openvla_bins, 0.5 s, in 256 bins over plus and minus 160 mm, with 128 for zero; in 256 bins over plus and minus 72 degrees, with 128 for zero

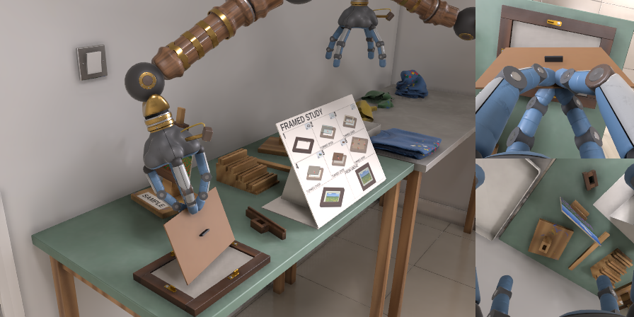R 412 -353 1705, 0 93 37, -71 26 -65, 195, tips 0 -110 179, 109 0 179, 0 109 179, -109 0 179. L -101 103 1057, 33 93 18, 23 10 -97, 4, tips 0 12 178, 11 1 178, -1 -11 178, -11 -1 178. Base. Camera 1433, 0 -93 -37

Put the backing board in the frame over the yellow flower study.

128 128 128 128 128 128 255 128 128 128 128 128 128 128 128 128 128 128 128 129 127 129 128 128 128 0 127 127 128 129 127 129 129 127 129 128 129 129 128 128 128
